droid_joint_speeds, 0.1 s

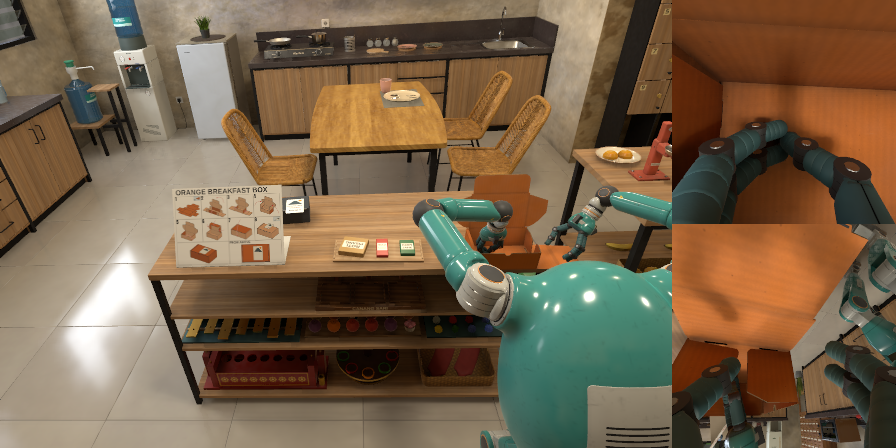R joints 96 67 -71 77 -50 77 5, 549 -170 861, -21 61 -77, -94 -34 -1, 77, tips 0 -49 146, 12 45 148, -12 45 148. L joints 115 46 -90 92 -105 69 -15, 602 60 821, 34 -1 -94, -2 -100 0, 0, tips 0 5 145, 12 -5 146, -12 -3 144. Torso joints 388. Base. Camera -726 520 1813, 84 6 -54, 3 -100 -6

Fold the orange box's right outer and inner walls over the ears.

[0.14, 0.25, -0.05, 0.19, -0.14, 0.64, -0.53, 0.21, 0.000, 0.000, 0.000, 0.000, 0.000, 0.000, 0.000, 0.000, 0.000, 0.00, -0.01, 0.00, -0.01, 0.00, 0.00, 0.00, 1.00, 0.000, 0.000, 0.000, 0.000, 0.000, 0.000, 0.000, 0.000, 0.000, 0.001, 0.000, 0.000, 0.00]
